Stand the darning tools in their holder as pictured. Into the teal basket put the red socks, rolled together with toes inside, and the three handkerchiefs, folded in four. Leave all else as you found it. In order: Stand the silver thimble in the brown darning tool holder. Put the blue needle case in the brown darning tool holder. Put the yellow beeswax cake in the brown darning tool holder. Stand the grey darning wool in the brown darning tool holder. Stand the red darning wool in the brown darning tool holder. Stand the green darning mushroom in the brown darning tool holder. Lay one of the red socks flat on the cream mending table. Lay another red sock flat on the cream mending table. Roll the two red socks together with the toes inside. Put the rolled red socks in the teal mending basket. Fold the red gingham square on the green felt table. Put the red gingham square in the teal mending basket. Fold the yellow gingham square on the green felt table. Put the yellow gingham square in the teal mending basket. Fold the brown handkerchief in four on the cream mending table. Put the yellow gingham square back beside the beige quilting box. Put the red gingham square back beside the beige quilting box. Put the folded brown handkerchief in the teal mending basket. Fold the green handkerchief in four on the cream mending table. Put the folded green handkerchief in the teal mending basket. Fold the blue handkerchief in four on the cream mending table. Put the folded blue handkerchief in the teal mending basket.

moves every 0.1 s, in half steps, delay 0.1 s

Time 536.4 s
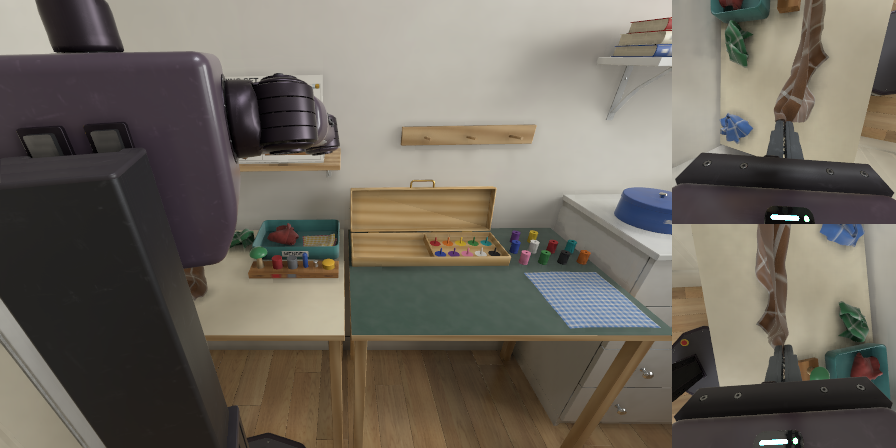C528 R400614446473592527506473596002e489539448 L343604448517592535502536407002e303545355

R510484489503504482500e443460510 L504524486493498504500e499496510
R508486490504504486500e452470505 L503518489495498503500e502500511
R506490494502502492500 L505510492497498502500e501500509
Le501502506
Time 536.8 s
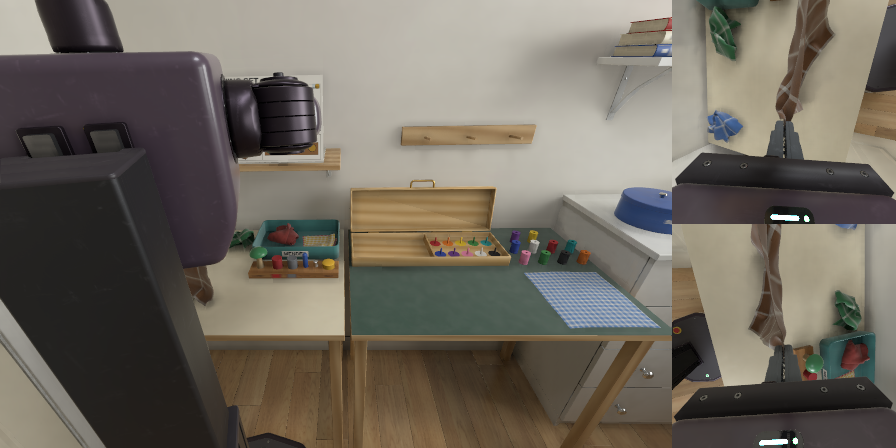C528 R402610444486594531505470595002e478531450 L343610445514594531503531405002e303545356

hold
hold
hold
L501498497
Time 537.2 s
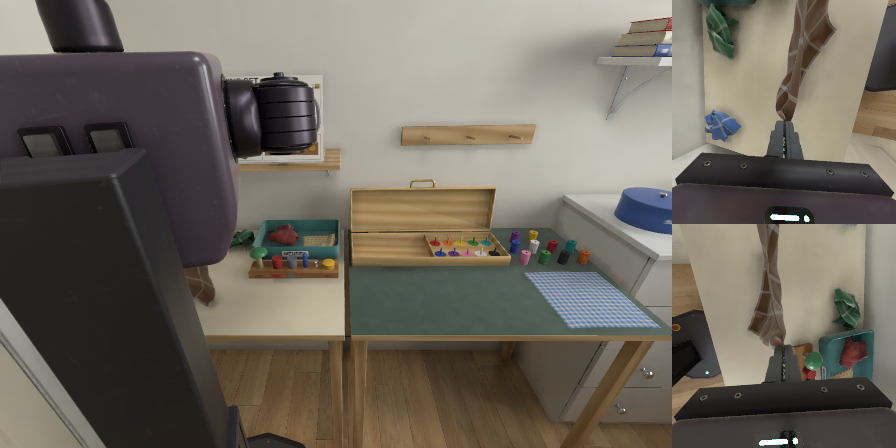C528 R402610444487594531505470595002e477530450 L343610445514594531503530405002e303545357

hold
hold
hold
hold
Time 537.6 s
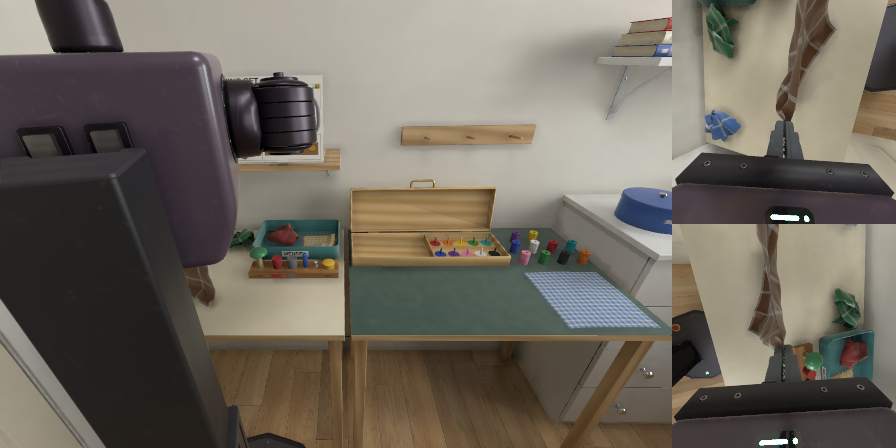C528 R402610444487594531505470595002e477530450 L343610445514594531503530405002e303544356

hold
hold
L502496499
R503488498e497490499 L502488499e502492503
R503472498e497474499 L503472498e502476503
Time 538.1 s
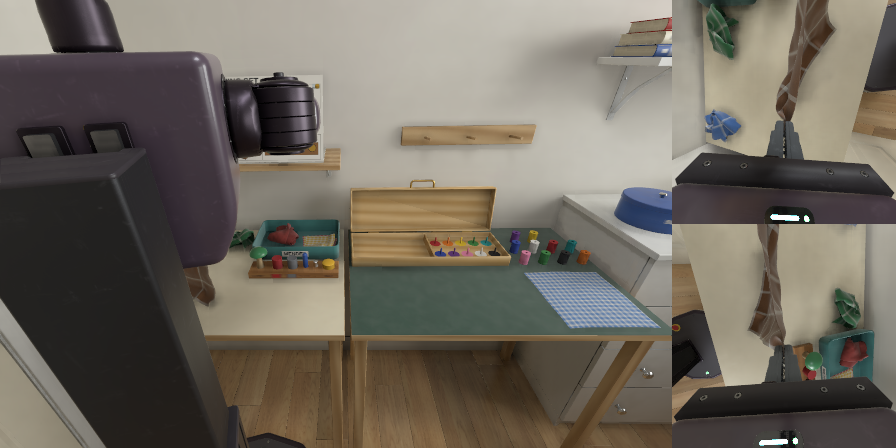C528 R402610444487594531505470595002e477530450 L343610445514594531503530405002e303544356

R502458499e497460499 L503458498e502464503
R503456498e497456499 L502454496e502458503
R503460498e498462501 L502460496e502462503
R503474498e500476500 L503474498e500476504
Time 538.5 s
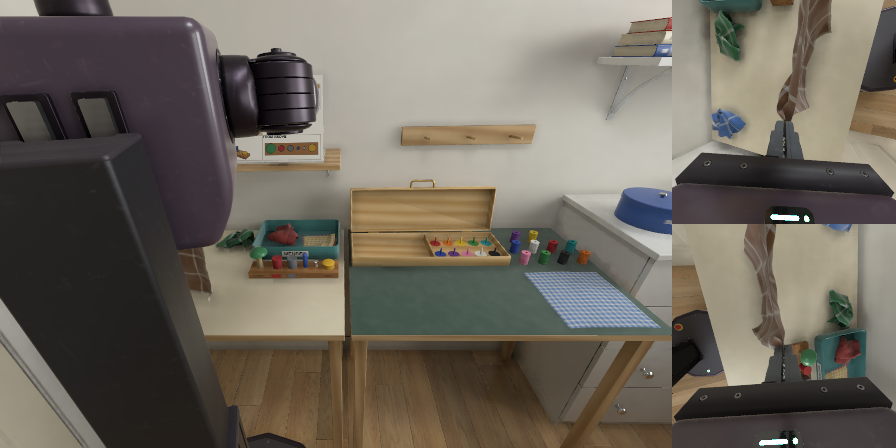C528 R402601444487594531505470595002e477522450 L343601445514594531503531405002e303537356

hold
hold
hold
hold
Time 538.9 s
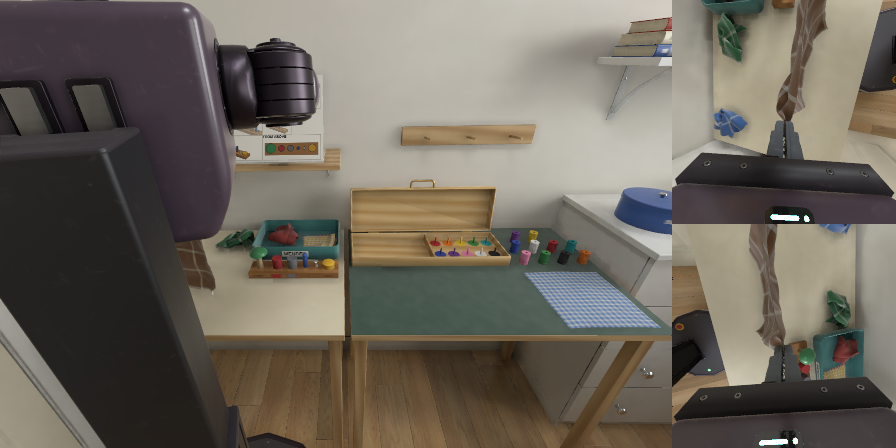C528 R402599444487594531505470595002e477519450 L343599445514594531503530405002e303533357

hold
hold
R506496499496500498500 L501496497495500503500
R509494499490500494500e499482503 L499494498490502506500
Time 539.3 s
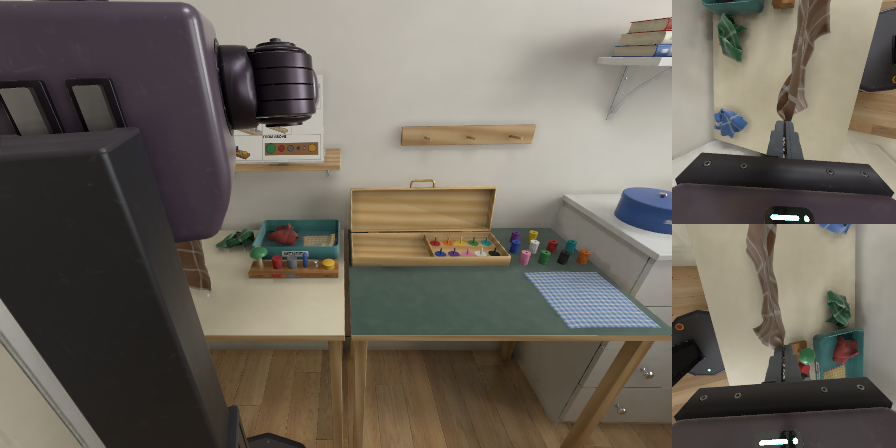C528 R402599444487594530505470595002e477519450 L343599445513594530503530405002e303533356

R509494499487500494500e498474504 L497492499486502508500e508500544
R508494498487498494500e499480503 L497492499486502508500e508496544
R505494497e498490501 L499494498491500505500e506498529
R503496498
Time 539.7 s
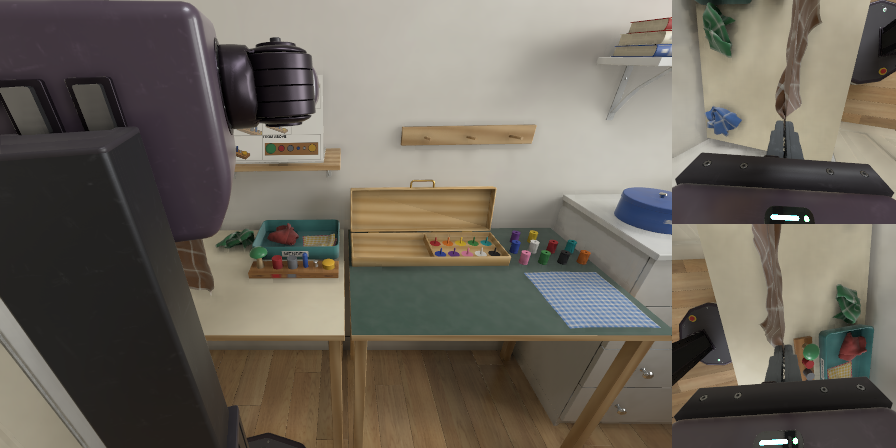C528 R403598444492597522503479598002e477515451 L342598445509597521500521402002e304533364

hold
hold
hold
hold
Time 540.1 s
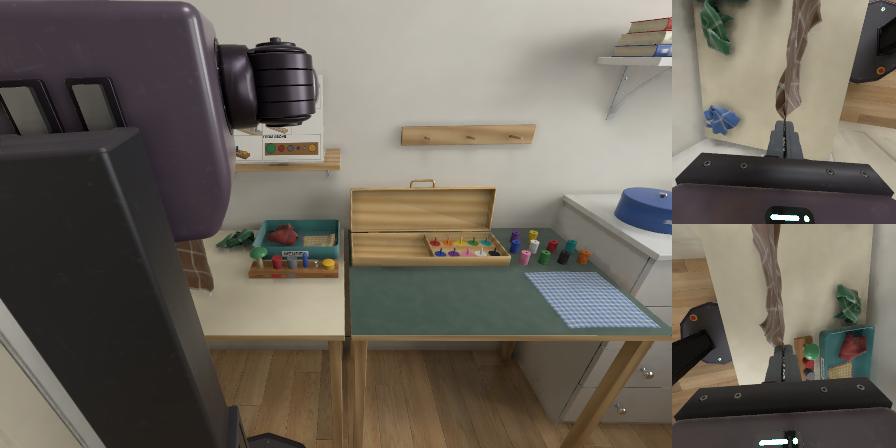C528 R403598444492597522503479598002e477515451 L342598444509597521501521402002e304533365

L503498501
R504500500 L503498501
hold
hold
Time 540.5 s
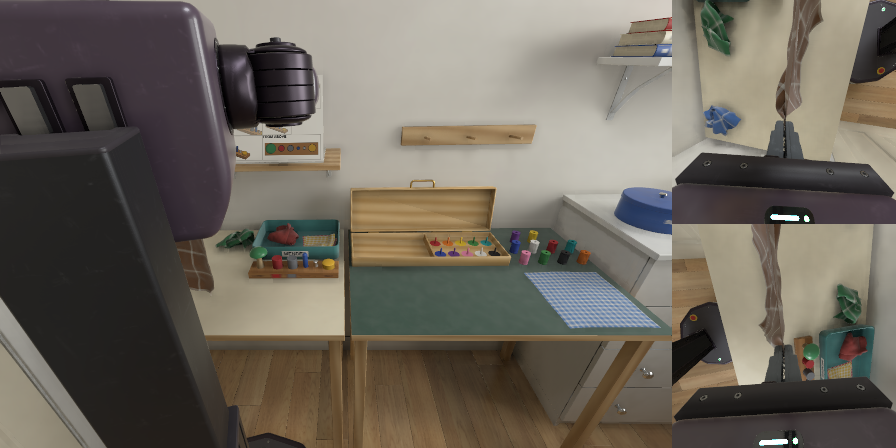C528 R403598444492597521503479598002e477515451 L342598445509597521501521402002e304533365

hold
R503498498
hold
hold
hold
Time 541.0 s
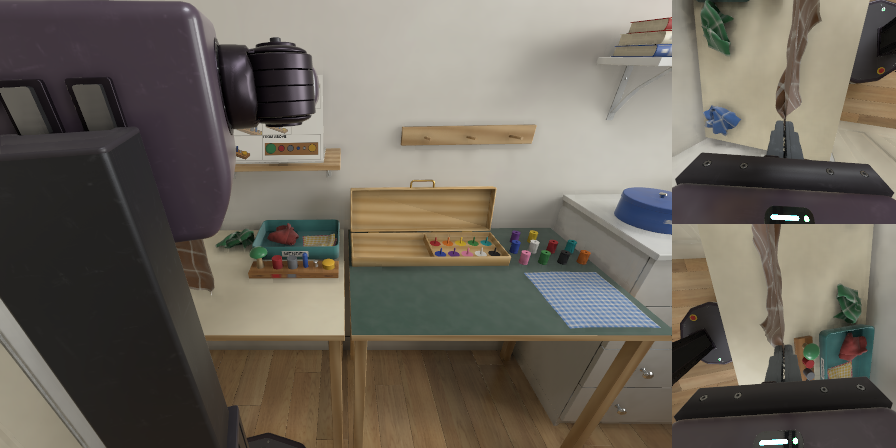C528 R403598444492597522503479598002e477515451 L342598445509597521501521402002e304533365

hold
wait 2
R503498498
hold
R504510502497500499500e500500500 L502510503498500501500
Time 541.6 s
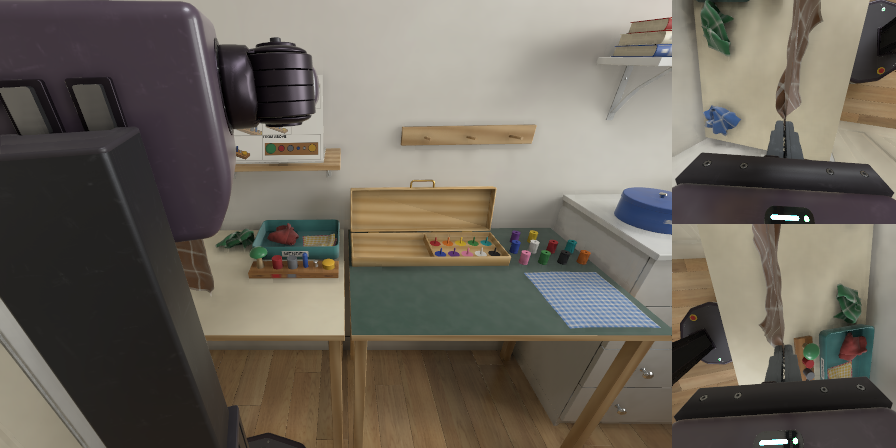C528 R403598444492597522503479598002e477515451 L342598445509597521501521402002e304533365

R503532510494500501500e503504501 L503532510494502501500e509504527
R502544522491500501500 L505546520491502501500e511498542
R501544534491500501500 L504542535491500501500e514496552
R505540544491498501500 L504538542491500501500e521494564
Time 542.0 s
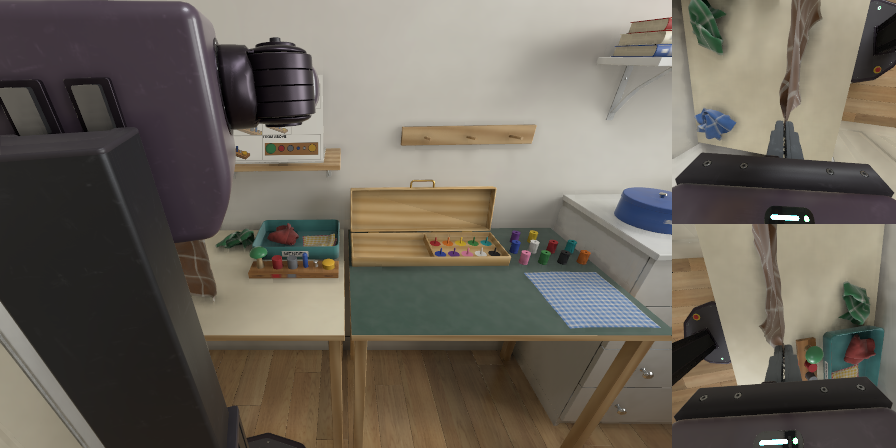C528 R403605448492598517503484599002e478516451 L342605448509598516500516401002e306534370

R504538551489498502500 L503536549489500502500e529490576
R505536555487500501500 L503536556487502501500e539486586
R505538560487500501500 L502536562487502501500e553494590
R503540561489498502500 L502538562489500502500e564504585
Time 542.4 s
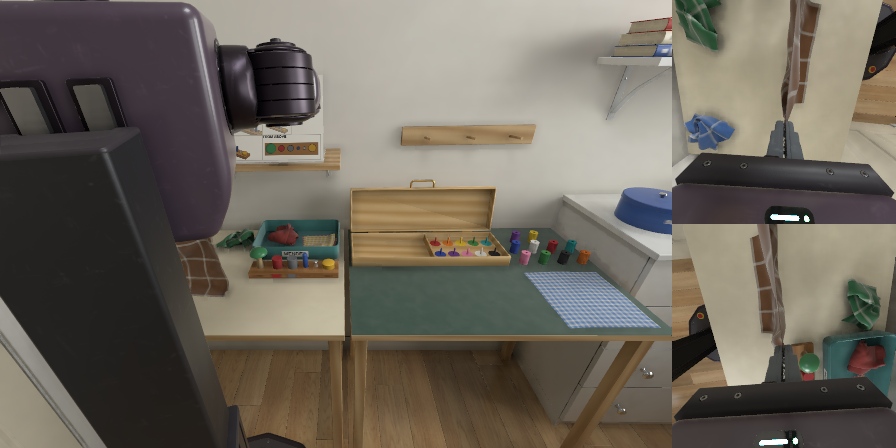C528 R403614460492599507502493600002e479519450 L342614461509599506499506400002e312532385

R503542561489498502500 L502544559489500502500
R503544556 L502544555
R504548551498500501500 L502546550498500501500
R503548545503500501500 L501548546501500502500
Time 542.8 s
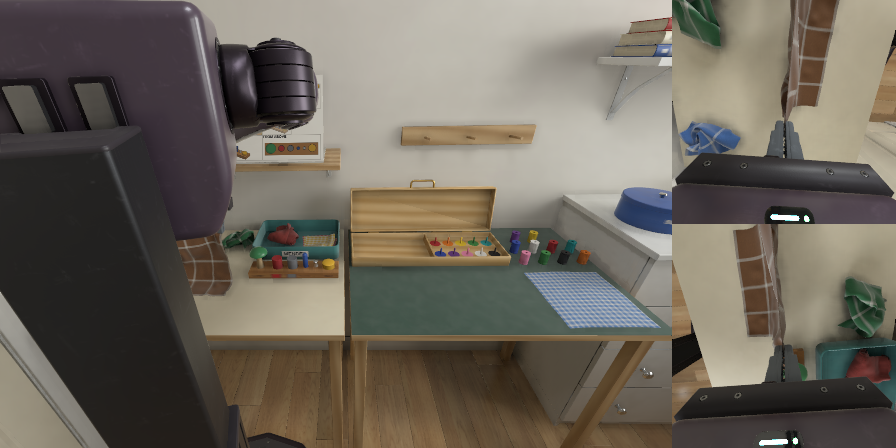C528 R404624473491600501501499600002e475523449 L343624474509600500498500400002e326533402

R503548537507502500500 L502546538506500503500
R505542527511502498500 L501540525511498503500
R503530517513502499500 L500532512514498501500
R501516506512500500500 L501518502512498500500
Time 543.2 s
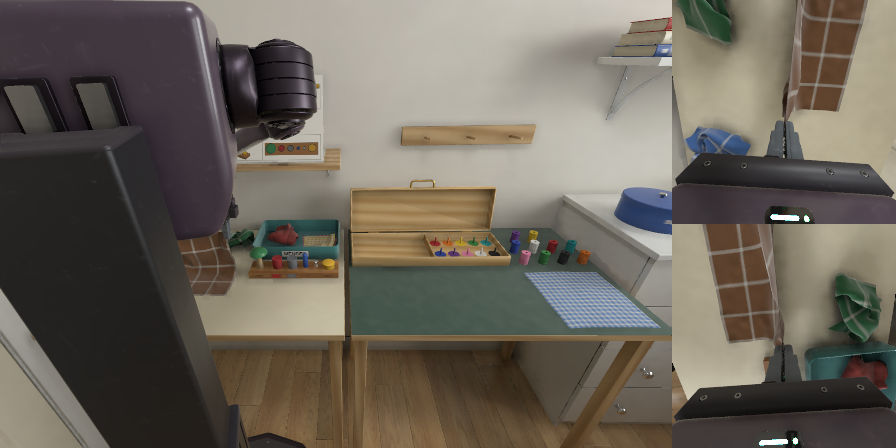C528 R404634481492599506502494600002e469529447 L343634482508600504499504400002e341535411

R502506499
hold
hold
hold
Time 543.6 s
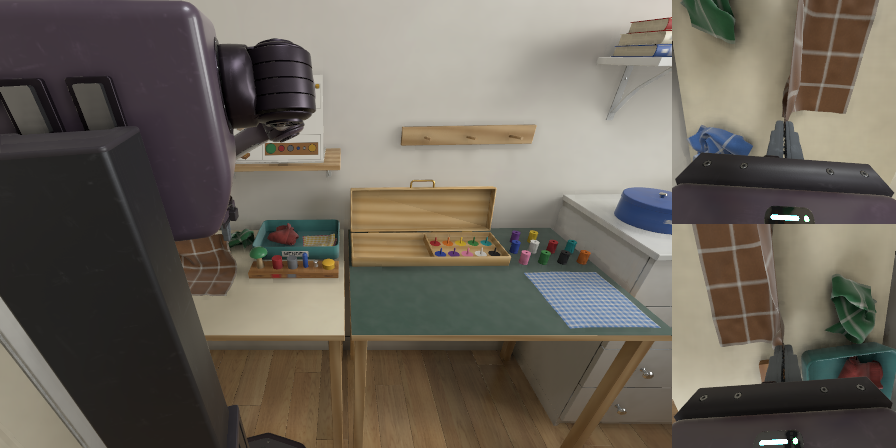C528 R404636482492599510502491600002e468530446 L342636483509599508500508400002e338537408

hold
hold
R503496494 L501496490
L503494489
